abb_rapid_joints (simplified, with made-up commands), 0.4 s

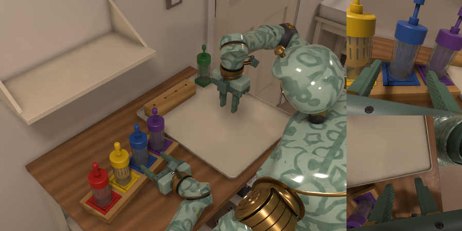R joints 107 35 -72 120 -124 133 137, 393 -121 236, 0 0 -100, -99 12 0, 34. L joints 49 42 -78 127 -12 -81 -72, 521 110 94, 97 -20 -14, -20 -98 1, 72. Torso joints 265. Base. Camera -66 707 1017, 48 -58 -66, -79 -61 -4
T_ROB_R: MoveAbsJ [106.6,34.6,-72.2,120.4,-124.3,133.3,136.5], v10, fine, tool0;
T_ROB_R: g_MoveTo 33.7;
T_ROB_L: MoveAbsJ [48.8,42.5,-77.7,127.2,-11.6,-81.1,-72.2], v10, fine, tool0;
T_ROB_L: g_MoveTo 71.8;
Set_torso [264.9];
Set_base [0.0,0.0,0.0];

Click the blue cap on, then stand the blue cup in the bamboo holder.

Stop;
